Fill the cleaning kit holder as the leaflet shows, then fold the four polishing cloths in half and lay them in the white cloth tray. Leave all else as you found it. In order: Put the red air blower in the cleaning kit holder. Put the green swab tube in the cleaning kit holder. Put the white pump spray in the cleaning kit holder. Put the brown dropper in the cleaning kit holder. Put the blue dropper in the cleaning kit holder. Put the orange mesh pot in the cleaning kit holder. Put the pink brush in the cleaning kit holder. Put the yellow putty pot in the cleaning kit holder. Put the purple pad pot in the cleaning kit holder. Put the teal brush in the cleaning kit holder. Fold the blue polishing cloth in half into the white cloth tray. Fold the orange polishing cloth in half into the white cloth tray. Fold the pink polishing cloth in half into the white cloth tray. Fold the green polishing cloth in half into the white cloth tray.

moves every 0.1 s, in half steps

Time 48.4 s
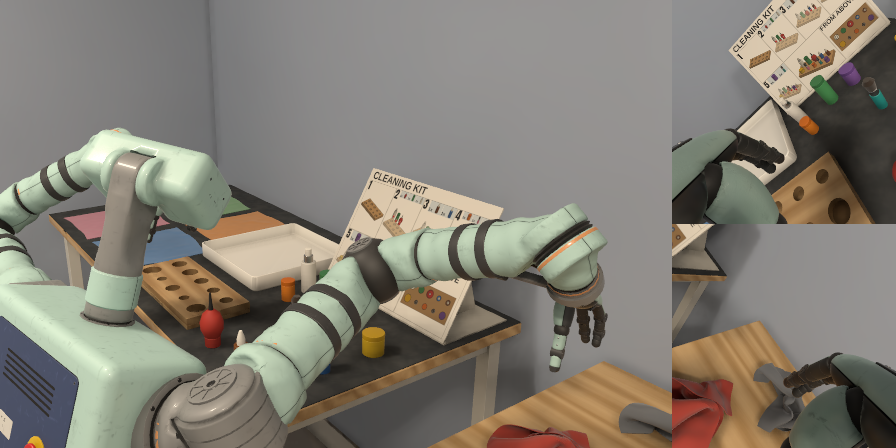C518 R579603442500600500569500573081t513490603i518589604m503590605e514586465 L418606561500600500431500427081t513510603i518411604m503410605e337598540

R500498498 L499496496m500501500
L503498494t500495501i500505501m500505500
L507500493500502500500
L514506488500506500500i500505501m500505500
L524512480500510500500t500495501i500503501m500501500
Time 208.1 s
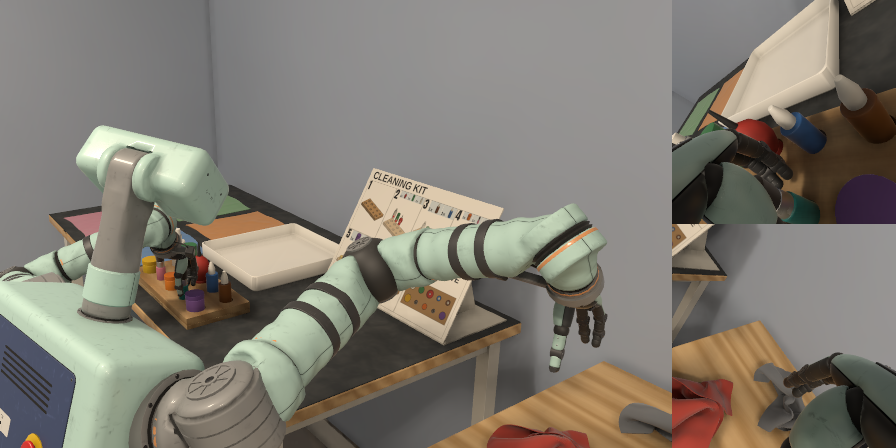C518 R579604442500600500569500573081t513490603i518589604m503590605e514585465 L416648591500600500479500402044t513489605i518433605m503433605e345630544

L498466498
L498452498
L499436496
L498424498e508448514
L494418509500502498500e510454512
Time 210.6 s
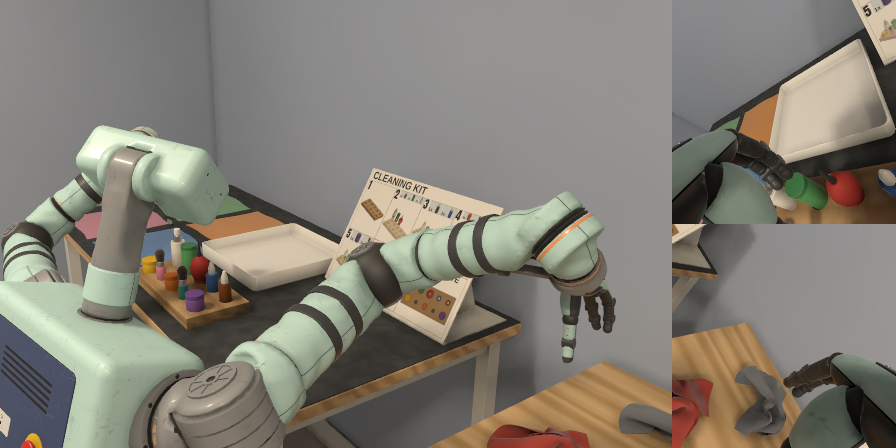C518 R583597441515599498566492575081t513490603i518589604m503590605e516587464 L412611603500600500468500405044t513489605i517433605m503433605e350609550

R532410493486482443500e531534485
R531396495487486437500e543546477
R532390489499498439500e560554458 L501496496
R530390481517510448500e577562432
R519396483534512457500e588566404
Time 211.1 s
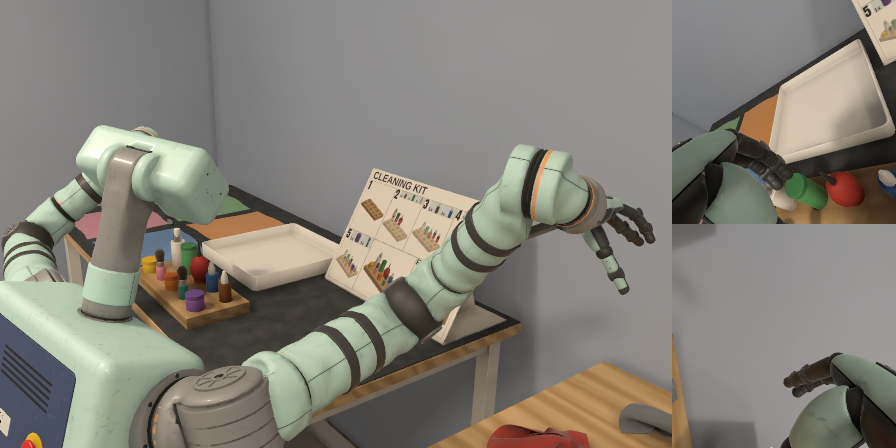C518 R593568438563577495551464578081t513490603i518589604m503590605e530598454 L412611603500600500468500405044t513489605i517433605m503433605e350609550

R502416502536504468500e585568383
R484448536529490483500e574562369
R470494566518478501500e557552360
R464546581506474523500e541542357
R460592576499476542500e526528364
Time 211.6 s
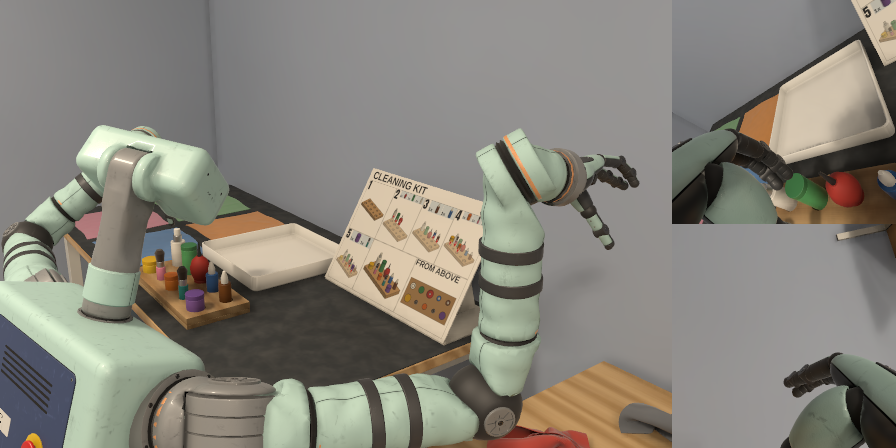C518 R589561451567573514543446572081t513490603i518589604m503590605e547612419 L412611602500600500468500405044t513489605i517433605m503433605e350609550

R461626558492484557500e511516376
R464640534488494567500e501502392
R463634512486504569500e495496412
R467618494487510563500e492492428
R472592487487514551500
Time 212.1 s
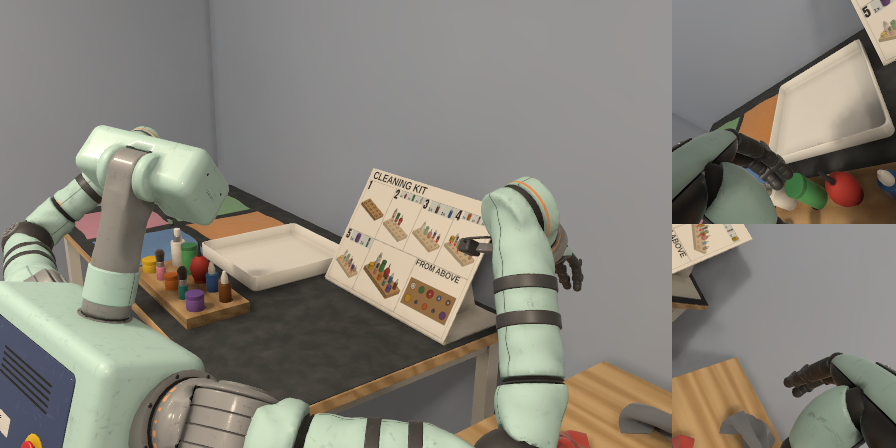C518 R577598460517598505563485576081t513490603i518589604m503590605e548612391 L412611602500600500468500405044t513489605i517433605m503433605e350609550

R478562486490512535500
R488530490497506520500
R495508495499502508500
hold
hold
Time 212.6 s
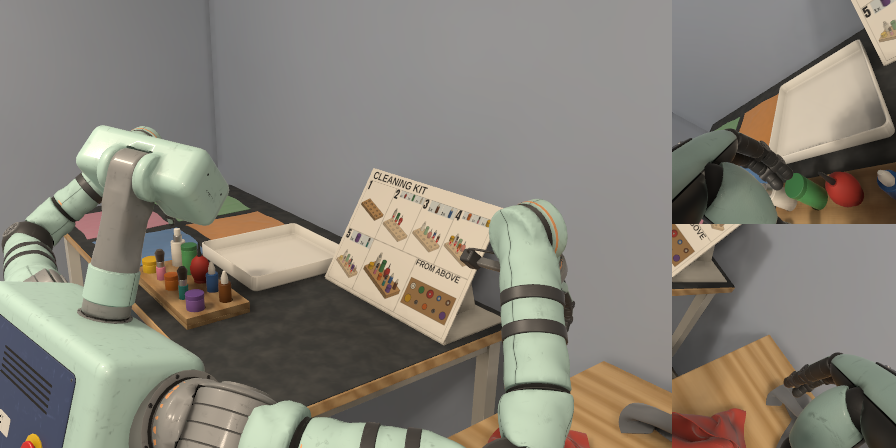C518 R574607458500600500569500573081t513490603i518589604m503590605e547611386 L412611602500600500468500405044t513489605i517433605m503433605e350609550

hold
hold
R499494496
R497494495
hold
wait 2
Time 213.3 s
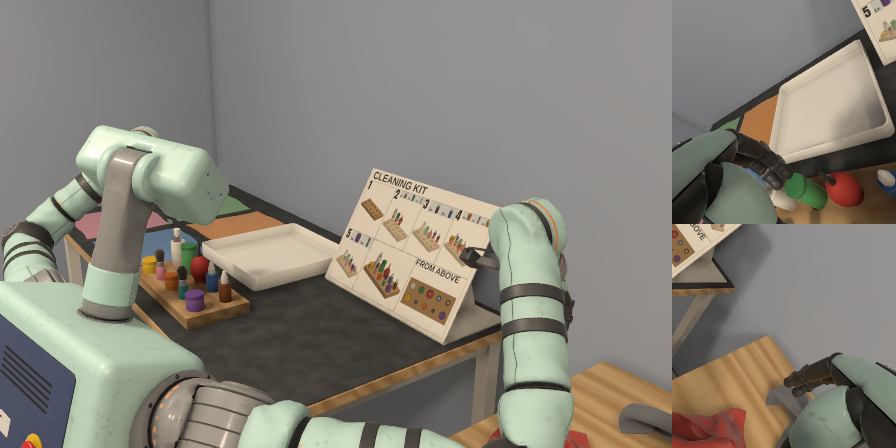C518 R574606458500600500569500573081t513490603i518589604m503590605e547610386 L412611602500600500468500405044t513489605i517433605m503433605e350609550

B500502500
B501505499
B501510499
B502516498
R496494501500500500500 B502521497
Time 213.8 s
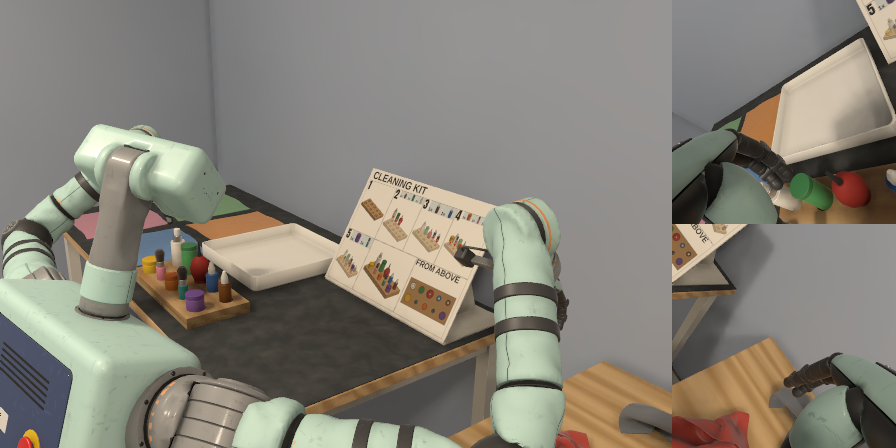C518 R572606460500600500569500572081t513490603i518589604m503590605e544610389 L410611605500600501468501405044t513489605i517433605m503433605e348609554

B503525497
B504530497
B504535496
B504539495
B505543495
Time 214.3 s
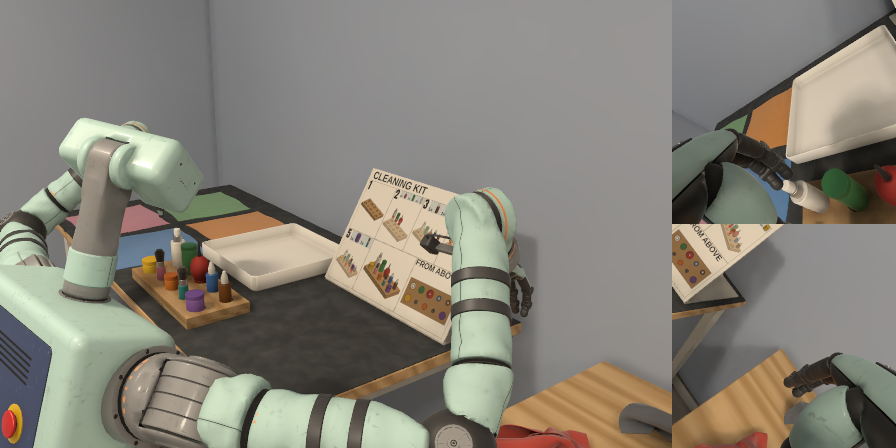C518 R562606470500600500570500572081t513490603i518589604m503590605e532610400 L403611617500600500467500406044t513489605i517433605m503433605e338609568

B506547494
B506550494
B506554494
B507557493
B507560492
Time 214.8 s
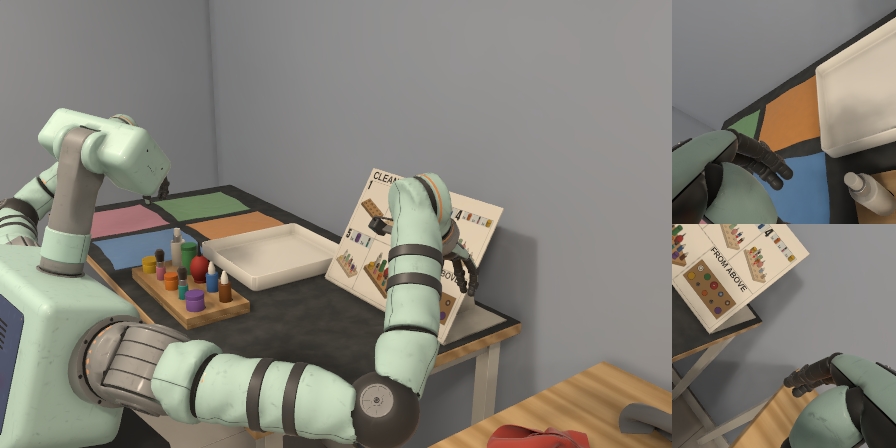C518 R543606490500600500572500570081t513490603i518589604m503590605e513610420 L388611642500600500464500407044t513489605i517433605m503433605e323609593

B507563492
B508566492
B509568492
B508569492
B508570492
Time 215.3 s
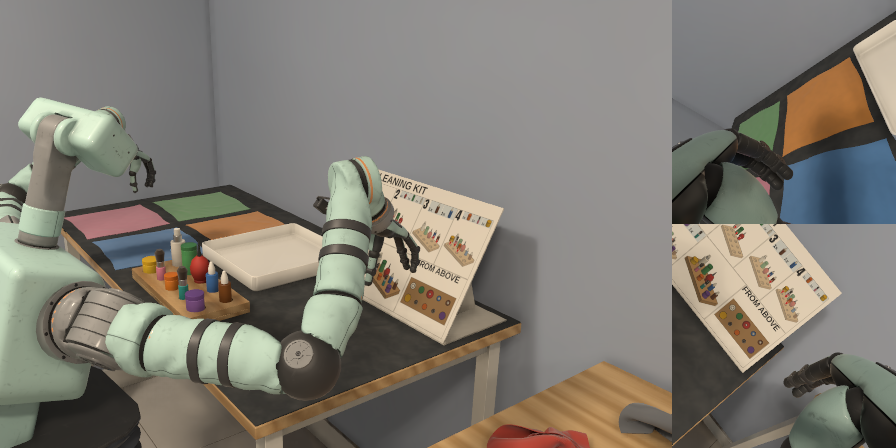C518 R522606515500600500574500567081t513490603i518589604m503590605e489610445 L371611671500600500461500408044t513489605i517433605m503433605e305609624

B509571492
B509572491
B509572491
B509572491
R498498498 B509572491
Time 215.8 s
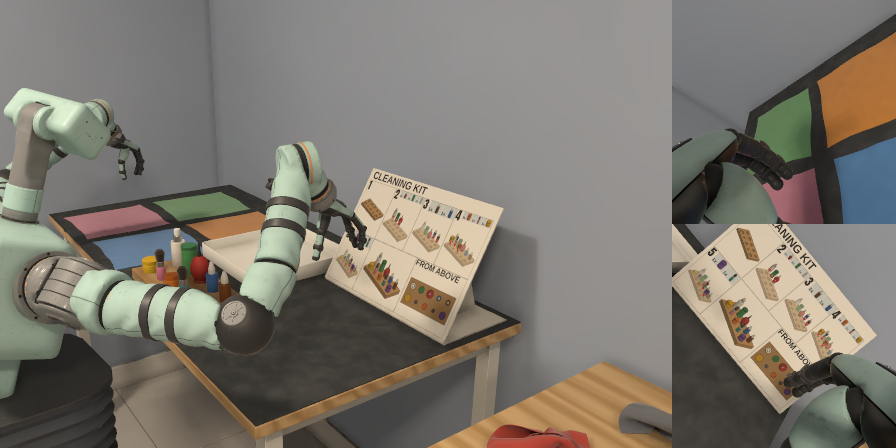C518 R499606542500600500576500565081t513490603i518589604m503590605e464610474 L354611704500600500458500409044t513489605i517433605m503433605e287609659

B508571492
B508570492
B508569492
B508567492
B508565492
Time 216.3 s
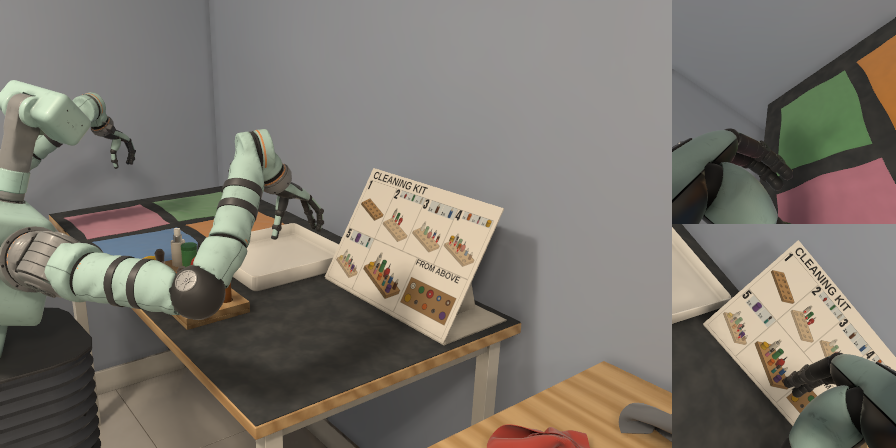C518 R478606570500600500578500562081t513490603i518589604m503590605e441610502 L338611736500600500455500410044t513489605i517433605m503433605e270609693

B508562492
B507559493
B507557493
B506553493
B506550494
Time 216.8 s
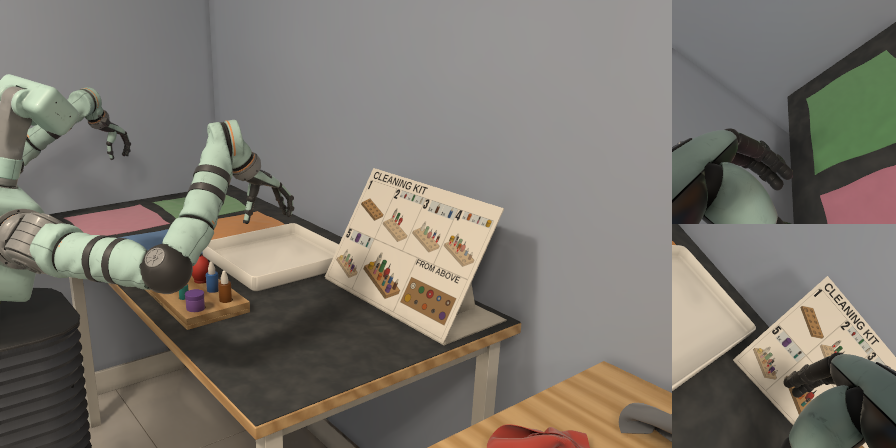C518 R461606593500600500580500560081t513490603i518589604m503590605e422610527 L326611764500600500453500412044t513489605i517433605m503433605e257609722

B506546495
B505542495
B504538495
B504533496
B503528497
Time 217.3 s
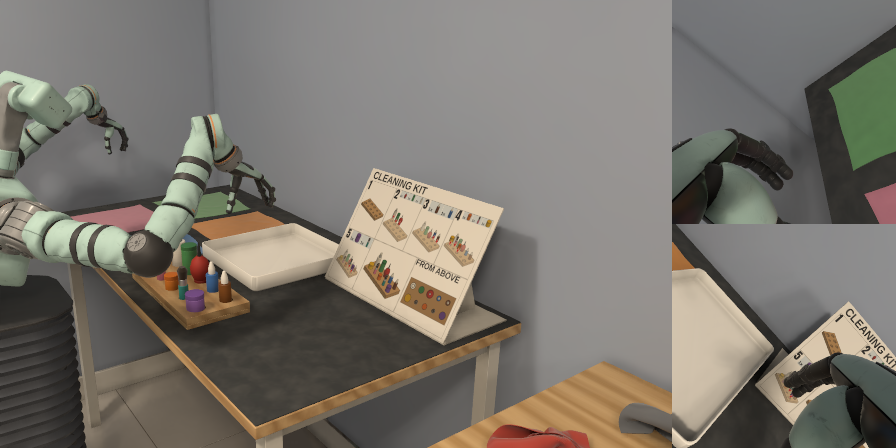C518 R451606609500600500581500559081t513490603i518589604m503590605e410610544 L319611781500600500451500413044t513489605i517433605m503433605e248609743

B503524497
B502520497
B502515498
B501509499
B500504500
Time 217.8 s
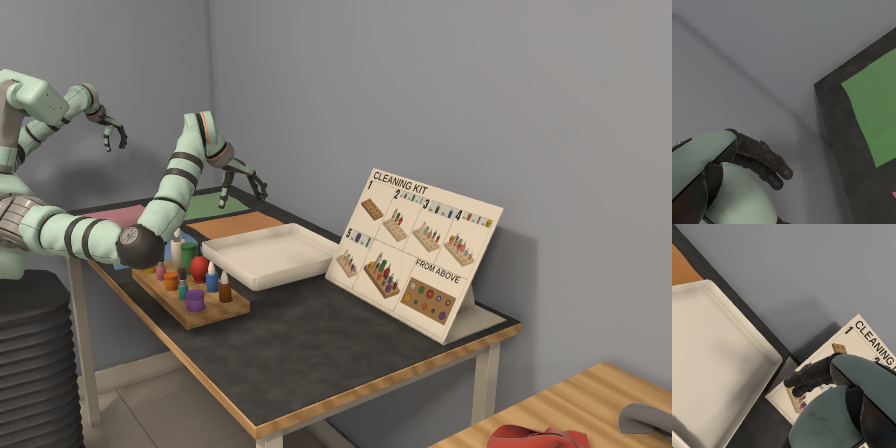C518 R445606618500600500581500558081t513490603i518589604m503590605e405610552 L315612791500600500450500413044t513489605i517433605m503433605e244609752

L499494494500500500500
hold
hold
hold
hold
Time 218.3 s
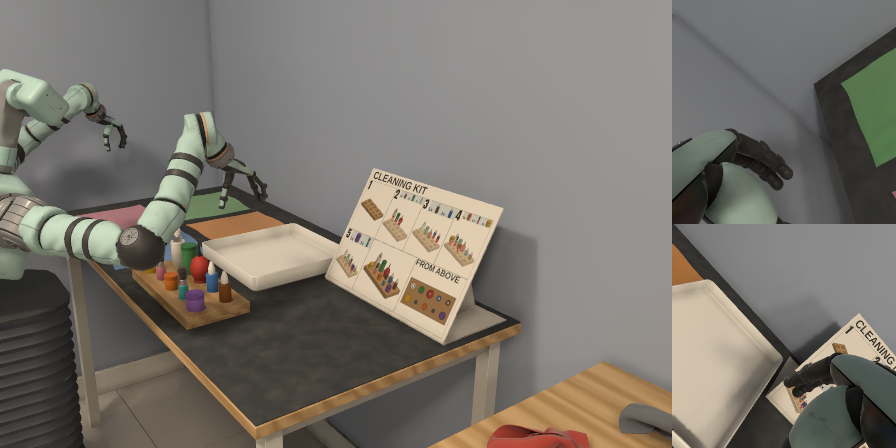C518 R445606617500600500581500558081t513490603i518589604m503590605e405610552 L315611791500600500451500413044t513489605i517433605m503433605e244609752

hold
hold
R498498500
R494496509
R483496529502498500500
R468494553504496501500e510488524
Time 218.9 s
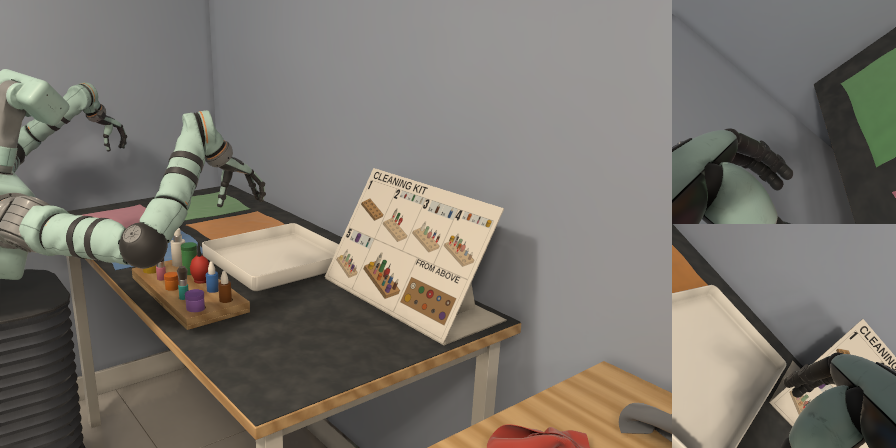C518 R443606622500600501581500559081t513490603i518589604m503590605e405610554 L315611791500600500451500413044t513489605i517433605m503433605e244609752

R454494577504496499500e514478535
R437494593506494499500e515472541
R421496602506494501500e515460551
R409500602506494501500e513454555
R398508594506494501500e507446554
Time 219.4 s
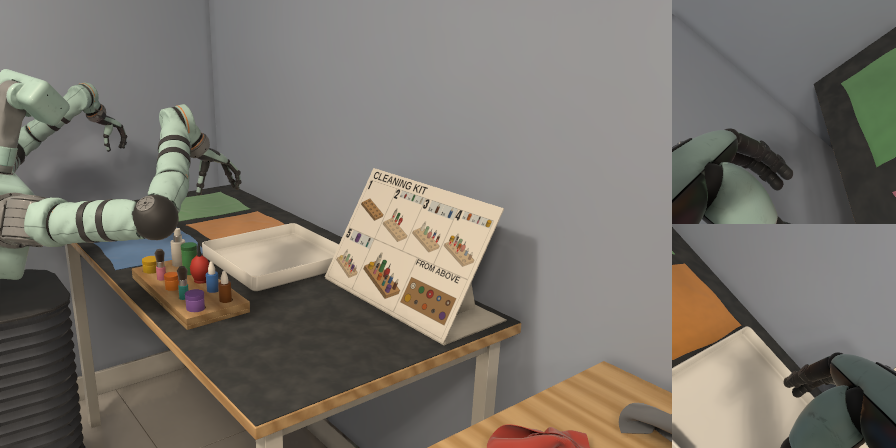C518 R423606649500600504578498562081t513490603i518589604m503590605e409599565 L315611791500600500451500413044t513489605i517433605m503433605e244609752

R393516581504494501500e502440549
R396522563500498500500e497434542
R405528542e491434539
R419530524498502502500e485436528
R436532507498506502500e482440521
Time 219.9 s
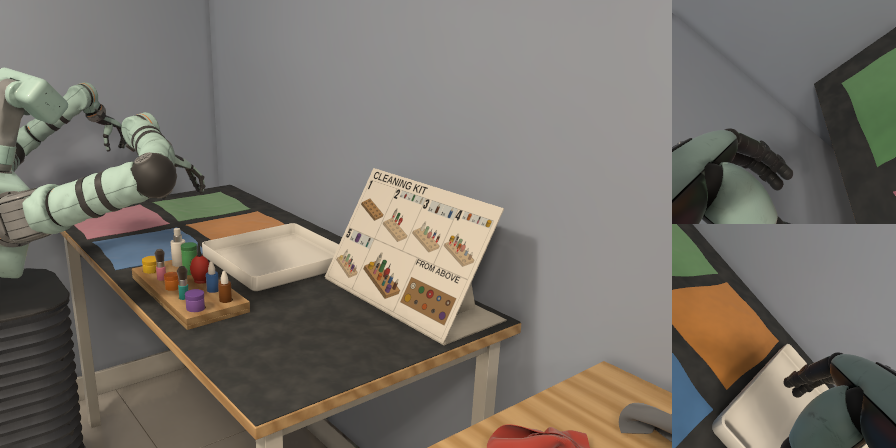C518 R398615662501600502578498562081t513490603i518589604m503590605e407580576 L314611791500600500451500413044t513489605i517433605m503433605e244608752

R452530496498508502500e481450517
R467522492498506502500e484462511
R477514490498506502500e488474508
R487506492e493484505
R495500495
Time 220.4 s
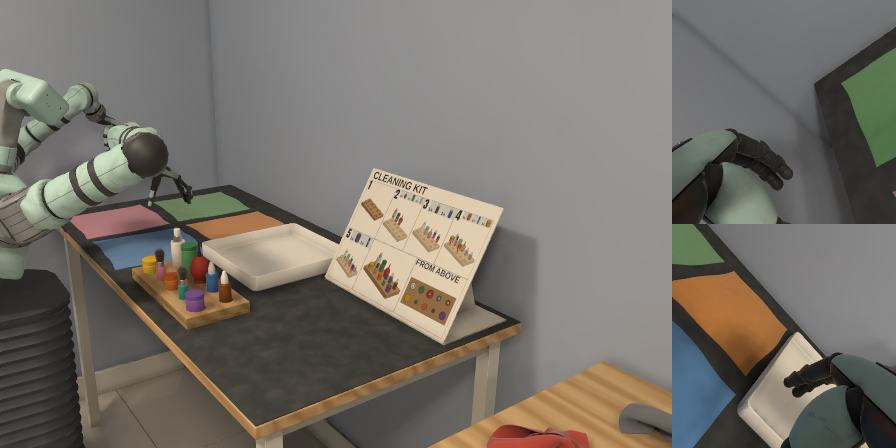C518 R391620661500600500582500558081t513490603i518589604m503590605e403570579 L314611791500600500451500413044t513489605i517433605m503433605e244609752

R499496496500500500500
R499498496
hold
hold
L503496492
L517498485500504498500
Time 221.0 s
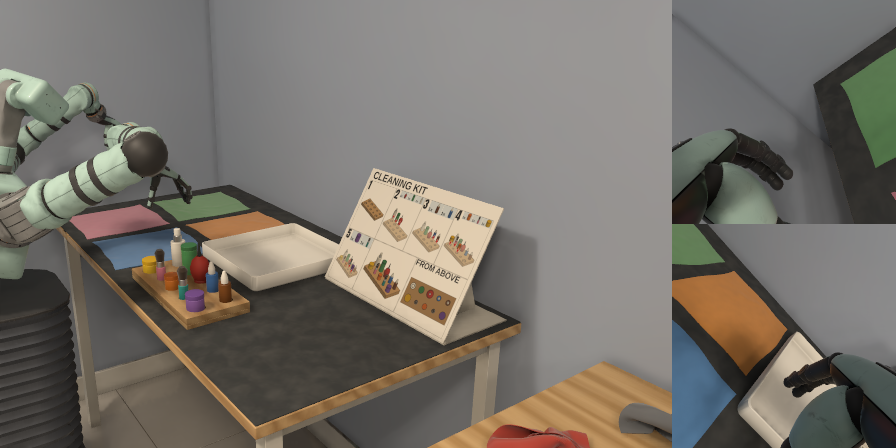C518 R391620661500600500582500558081t513490603i518589604m503590605e402570579 L315611790500600500450500413044t513489605i517433605m503433605e244608752

R500498498 L537498472499506496500
L559498455499510494500
L575498440499514492500
L589498422497516491500e551488511
L594496403497520491500e555476510
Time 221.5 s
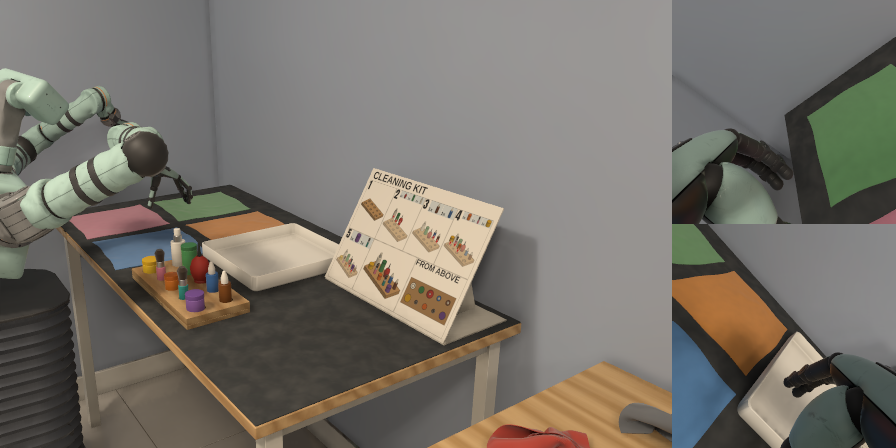C518 R391620661500600500582500558081t513490603i518589604m503590605e402570579 L335612775506600498440502420044t513489605i517433605m503433605e253606754

L595494387497522491500e557472508
L591496376497524491500e564468505
L578496365497524493500e563460501
L563502363498522498500e555452497
L543506368500520500500e552442491
